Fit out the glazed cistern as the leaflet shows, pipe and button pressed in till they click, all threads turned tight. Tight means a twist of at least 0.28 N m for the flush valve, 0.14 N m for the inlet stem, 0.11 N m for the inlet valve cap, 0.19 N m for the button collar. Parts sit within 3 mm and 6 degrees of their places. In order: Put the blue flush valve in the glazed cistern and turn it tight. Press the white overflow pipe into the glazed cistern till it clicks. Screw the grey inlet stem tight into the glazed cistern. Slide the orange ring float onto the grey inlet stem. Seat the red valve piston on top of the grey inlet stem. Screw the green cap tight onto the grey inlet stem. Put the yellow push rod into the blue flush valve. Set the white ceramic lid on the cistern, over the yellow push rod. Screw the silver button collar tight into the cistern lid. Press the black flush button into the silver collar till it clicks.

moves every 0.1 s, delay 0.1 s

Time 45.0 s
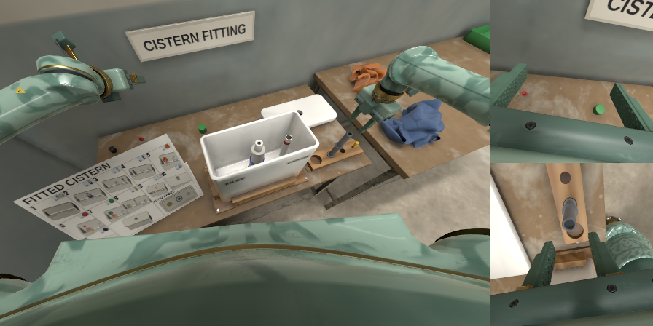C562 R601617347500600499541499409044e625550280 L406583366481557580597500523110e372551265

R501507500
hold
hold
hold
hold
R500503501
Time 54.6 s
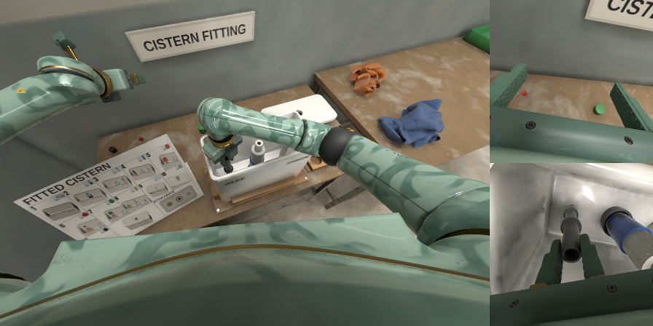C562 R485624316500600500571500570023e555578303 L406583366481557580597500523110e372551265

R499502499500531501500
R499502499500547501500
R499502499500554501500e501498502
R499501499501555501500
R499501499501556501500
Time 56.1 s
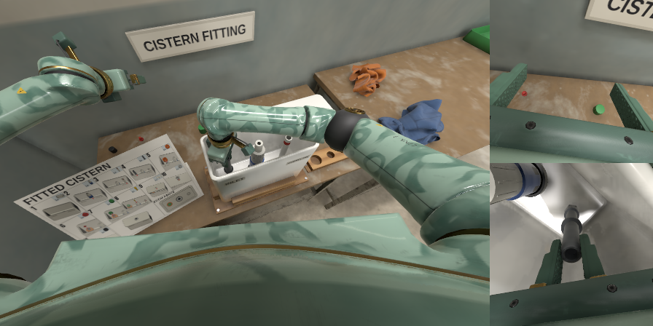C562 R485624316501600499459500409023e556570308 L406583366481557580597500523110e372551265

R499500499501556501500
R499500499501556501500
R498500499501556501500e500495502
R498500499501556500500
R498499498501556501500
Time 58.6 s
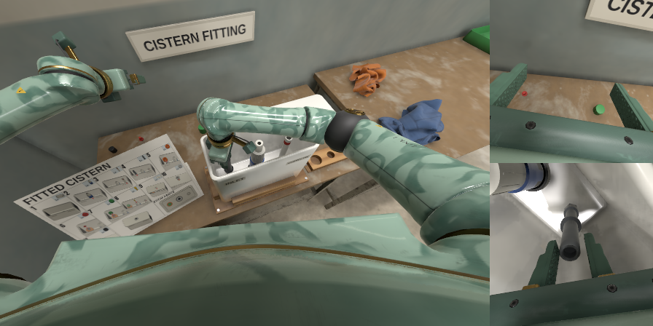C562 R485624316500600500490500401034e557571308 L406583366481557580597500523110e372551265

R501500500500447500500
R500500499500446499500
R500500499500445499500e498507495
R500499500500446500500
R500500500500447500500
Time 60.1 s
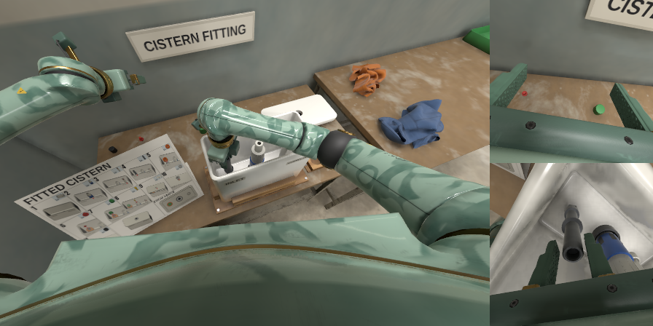C562 R485624316500600500522500598034e555580301 L406583366481557580597500523110e372551265

R500500500500451500466
hold
R500501499500502500500
R500501499500528500500
R500501499500546500500e501498502
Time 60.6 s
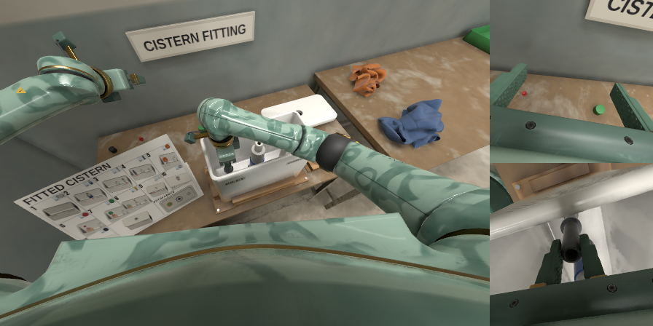C562 R485624316500600500478500598023e554582300 L406583366481557580597500523110e372551265

R500501499500554500500
R500501499500555501500
R500501498500556501500e502497502
R500501498501556501500
R500501498501555501500
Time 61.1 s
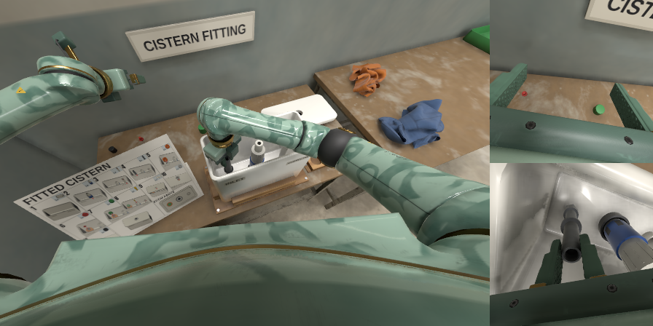C562 R485624316500600500569500572023e555579302 L406583366481557580597500523110e372551265

R500501498501555501500
R500501498500555501500e501498502
R499501498500555501500
R499501498500555501500
R499501498501556501500
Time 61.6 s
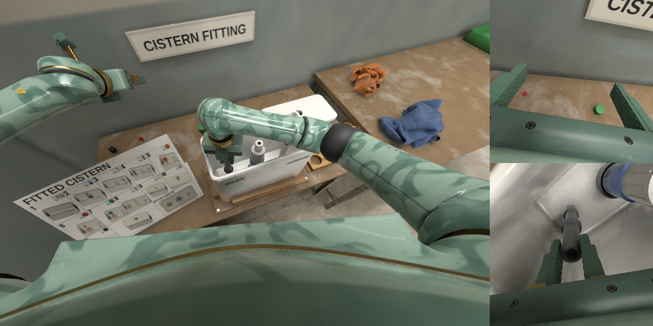C562 R485624316500600500598500481023e556577304 L406583366481557580597500523110e372551265

R499501498501555501500e501498501
R499501498501555501500
R499501498501555501500
R499501498501555501500
R498501499501556501500e501497502
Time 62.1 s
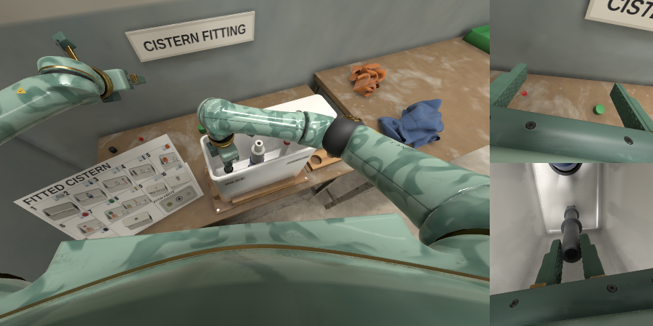C562 R485624316501600500536499407023e556574306 L406583366481557580597500523110e372551265

R498501499501555501500
R498501499501555501500
R498501499501555501500
R498501499502555501500e501497502
R498501499502555501500
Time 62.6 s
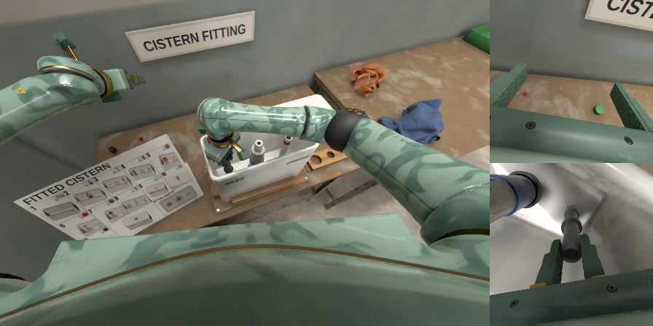C562 R485624316501600499440500420023e556570308 L406583366481557580597500523110e372551265

R499500499501555501500
R499500500501556501500e500495502
R499500500501555501500
R499500500501555501500
R499500500501556500500
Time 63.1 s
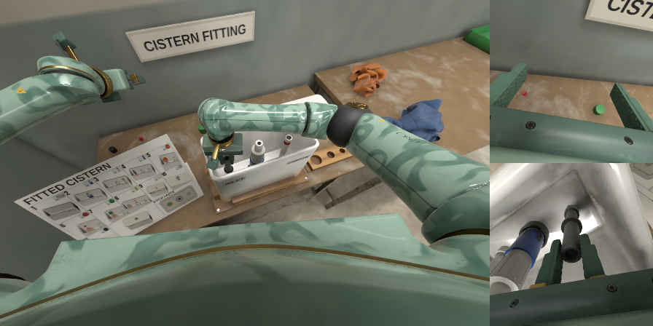C562 R485624316500600499400500508023e557568309 L406583366481557580597500523110e372551265

R499500500501551500500e500496502
R499500500501532500500
hold
hold
R499500500501500500500
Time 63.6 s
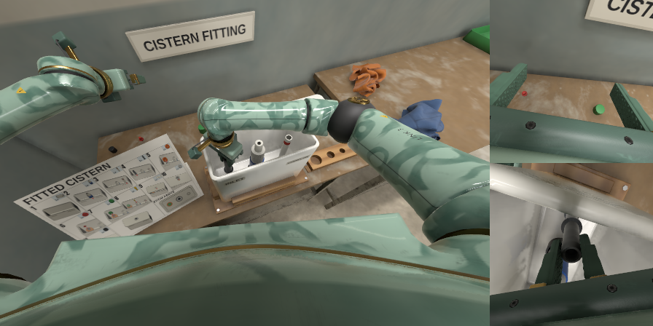C562 R485624316500600499422501563023e557565310 L406583366481557580597500523110e372551265

hold
R499500500501498500511
R500500500501493500500
R500499500501486500500
R501498499501470500500
R501499499500454500500
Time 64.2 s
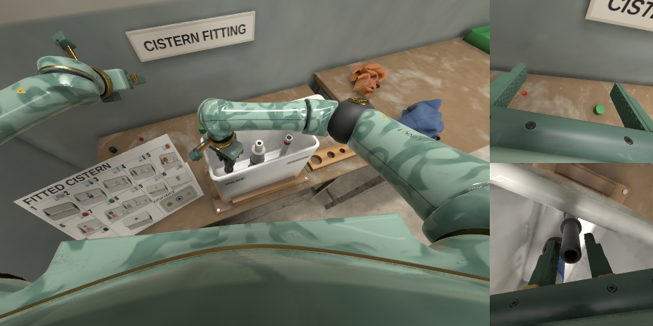C562 R485624316500600500416501555034e557566310 L406583366481557580597500523110e372551265

R500500500500447499500e500508496
R500500500500446499500
R500500500500446500500
R500499500500446500500
R501500499500446499500e499508496
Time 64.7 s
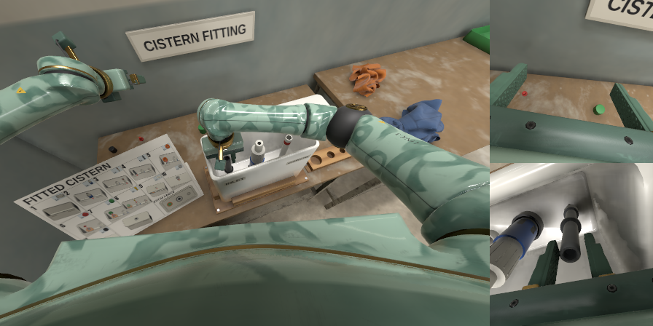C562 R485624316500600500406500465034e557569309 L406583366481557580597500523110e372551265

R500500499500445499500
R500500500500446499500
R500500500500446499500
R500500500500446500500e499507496
R500499500500446500500
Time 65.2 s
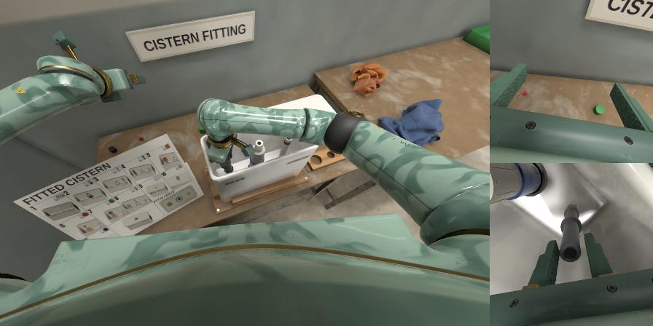C562 R485624316500600500479500402034e557572307 L406583366481557580597500523110e372551265

R501500499500446499500
R500500499500445499500e499507496
R500500500500446499500
R500500500500446500500
R500499500500446500500
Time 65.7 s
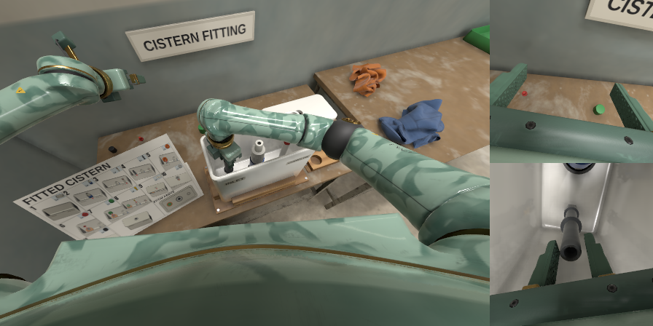C562 R485624316500600500572500430034e556575305 L406583366481557580597500523110e372551265

R501499499500446499500e499507495
R500500499500446499500
R500500499500445500500
R500500500500446500500
R501500500500446500500e498506495
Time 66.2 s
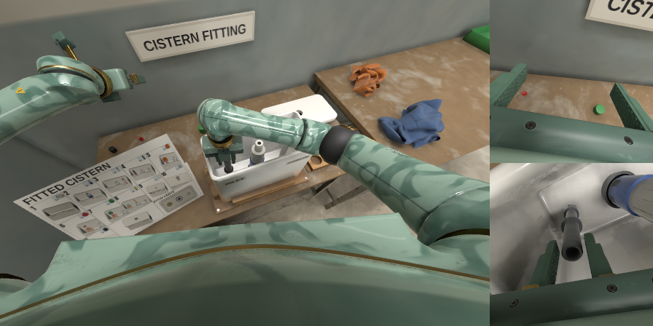C562 R485624316500600500597500524034e556578303 L406583366481557580597500523110e372551265

R500500499500445499500
R500499499500446499500
R500500500499446500500e498505496
R501500500499446500500
R501500499500446500500
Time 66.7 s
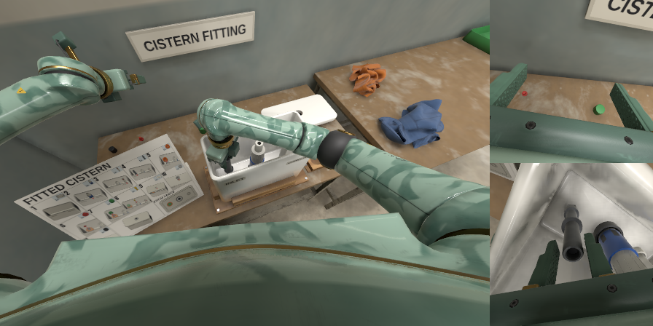C562 R485624316500600500531500595034e555581301 L406583366481557580597500523110e372551265

R500499499500450500466e498506496
R500500500
R500501498500502500500
R500501498500529500500
R500501499500546500500
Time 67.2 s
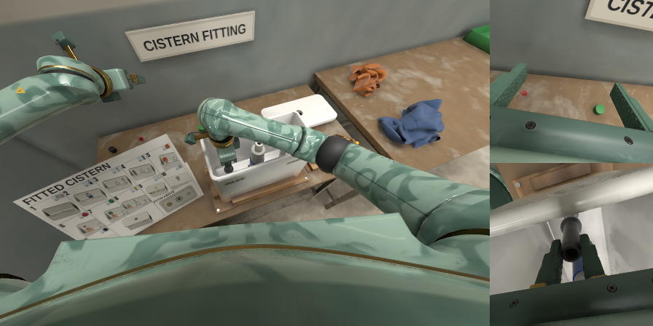C562 R485624316500600500473500596023e554582300 L406583366481557580597500523110e372551265

R500501499500554500500e501497502
R500501499500555501500
R500501499501555501500
R500501499501556501500
R500501499501555501500e501498502
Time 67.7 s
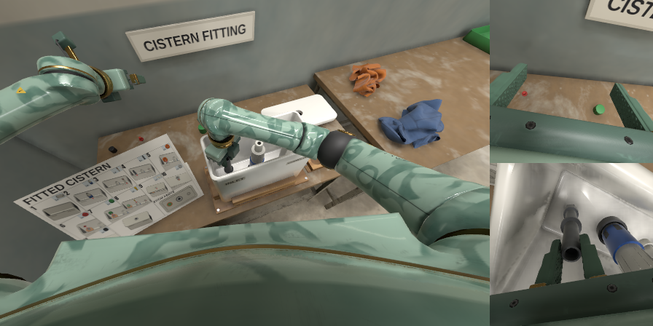C562 R485624316500600500561500579023e555580302 L406583366481557580597500523110e372551265

R500501499501555500500
R500501499501555500500
R500501499501555501500
R500501499501555501500e501498501
R499501499501555500500
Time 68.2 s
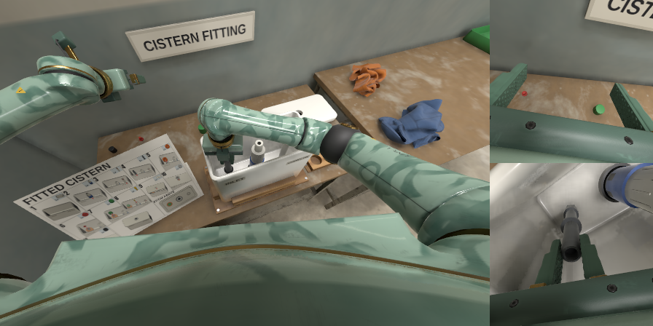C562 R485624316500600500600500490023e556577304 L406583366481557580597500523110e372551265

R499501499501555501500
R500501499501555501500
R500501499501554501500e501497502
R500501499501554501500
R499501499501556501500
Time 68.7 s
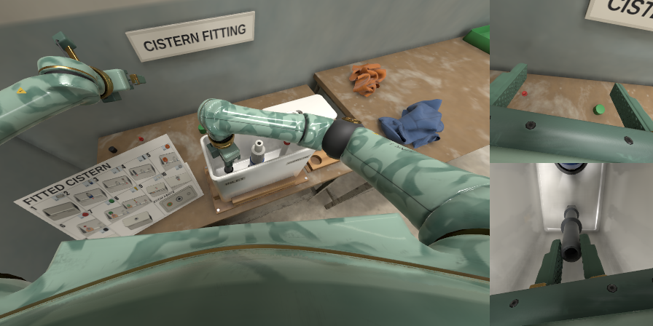C562 R485625316500600500545500411023e556575305 L406583366481557580597500523110e372551265

R499501499501556501500
R500501499501554501500e501498502
R500501499501555501500
R499501499501555501500
R499501499501556501500e500496502
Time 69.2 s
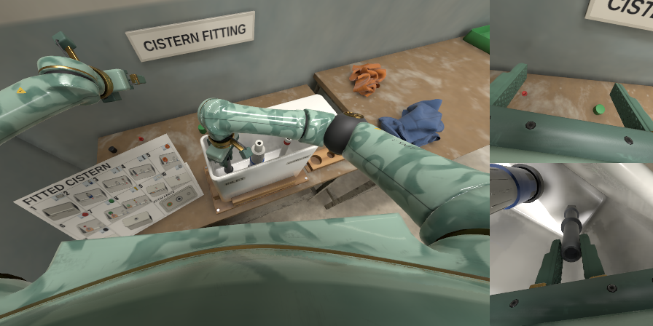C562 R485625316500600499449500414023e557572307 L406583366481557580597500523110e372551265

R500501499501555500500
R499501499501555500500
R499501499501554500500e500496502
R500501499501554500500
R499501499501555500500
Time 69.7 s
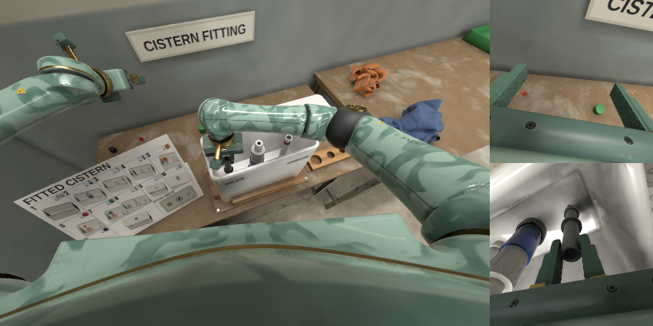C562 R485625316500600499400500499023e557569308 L406583366481557580597500523110e372551265

R499501499501551500500
R499501499501533500500
R499501499501512500500
hold
hold
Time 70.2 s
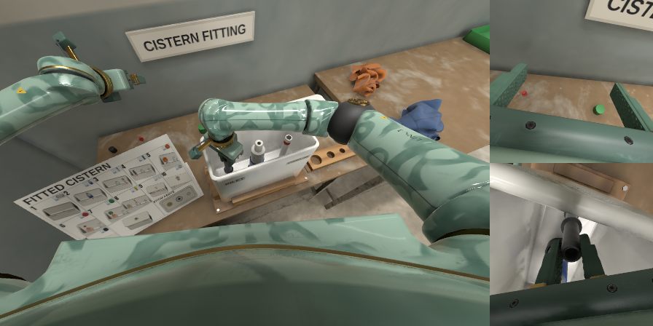C562 R485625316500600499422501563023e557566310 L406583366481557580597500523110e372551265

R500500499501494500511e500504498
R500499499501486500500
R500499499501469500500
R500499500501454499500
R500500500500446499500e499507496
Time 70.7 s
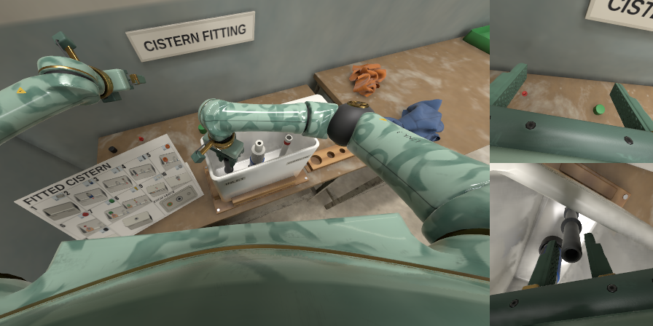C562 R485625316500600500410500543034e557567309 L406583366481557580597500523110e372551265

R500500500500445499500
R500500500500445500500
R500500500500445500500
R501500500500445499500e499508496
R501500499500446499500
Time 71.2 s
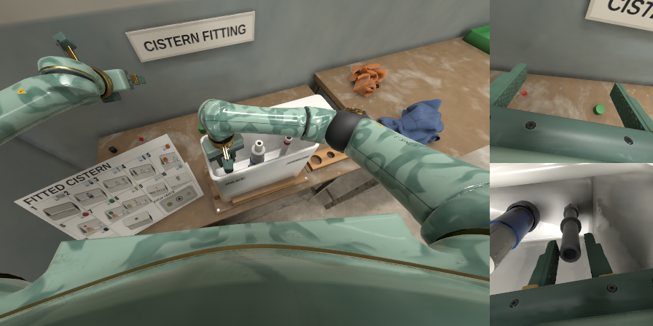C562 R485625316500600500416500446034e557570308 L406583366481557580597500523110e372551265

R500500499500445499500
R500499500500445499500
R500500500500445499500e499507496
R500500500500445500500
R500500499500445500500
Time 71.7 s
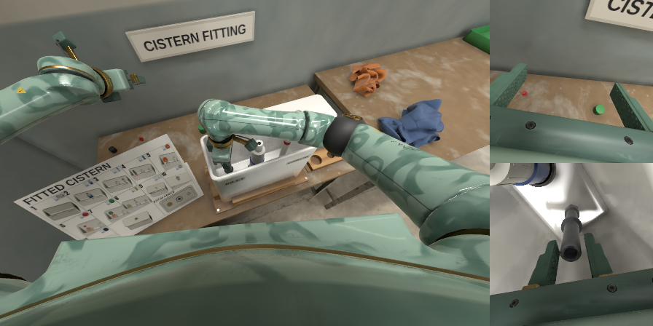C562 R485625316500600500502500400034e556574306 L406583366481557580597500523110e372551265

R501500499500445499500e499506496
R500499500500445499500
R500499500500445499500
R500500499500445500500
R500500499500445500500e499507495
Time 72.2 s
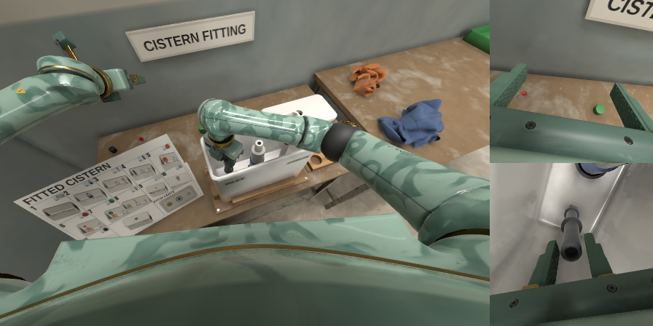C562 R485625316500600500587500450034e556576304 L406583366481557580597500523110e372551265

R501500500500445499500
R500500500500445499500
R500500500500445500500e498506496
R500499499499449500466
R500500499
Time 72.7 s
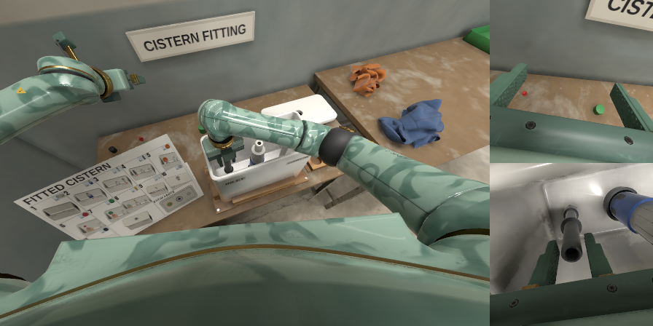C562 R485625316500600500588500548034e555579302 L406583366481557580597500523110e372551265

R500501500500502500500
R500501499501529500500
R500501499501548501500e501499501
R500501500501556501500
R500501500501557500500
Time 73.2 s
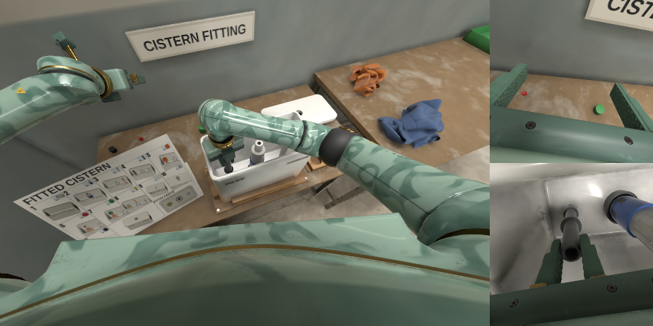C562 R485625316500600500593500536023e556579302 L406583366481557580597500523110e372551265

R500501500501557501500e501497502
R500501500501557501500
R500501500501556501500
R500501500501556501500
R500501500501556501500e501498502
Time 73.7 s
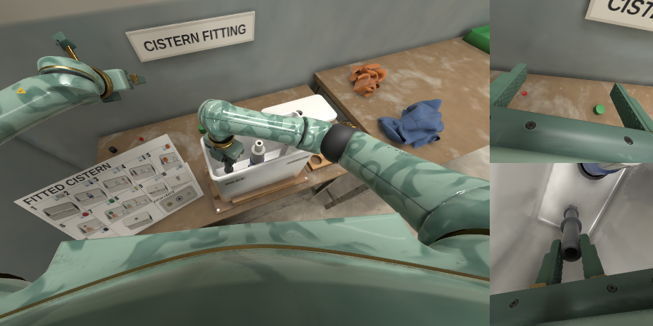C562 R485625316500600500578500437023e556576304 L406583366481557580597500523110e372551265

R500501500501556501500
R500501500501555501500
R500501499501557501500
R500501499501557501500e502497502
R500501499501555501500
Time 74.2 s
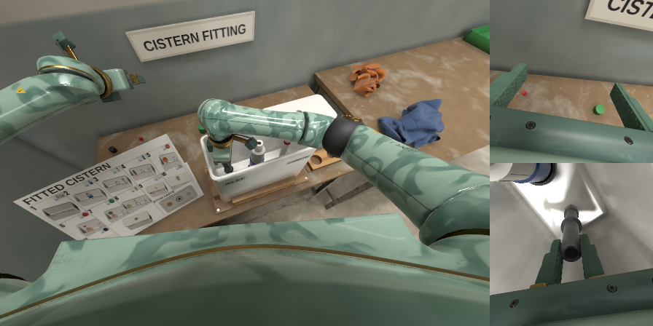C562 R485625316500600499486499401023e556573306 L406583366481557580597500523110e372551265

R500501499501546500500
R500501499501537500500
R500501499501521500500
R501500498501509500500
R501500498
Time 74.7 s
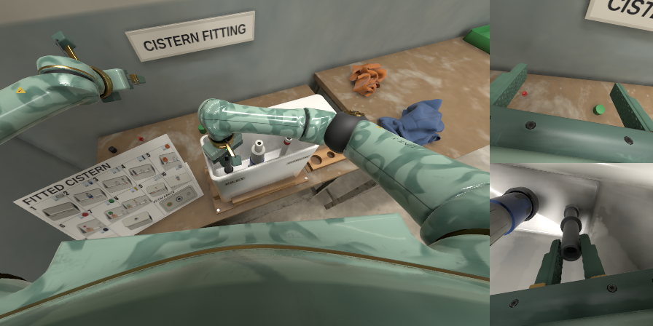C562 R485625316500600500424500435023e557571307 L406583366481557580597500523110e372551265

hold
R501500498500502500518
hold
R501499499
hold
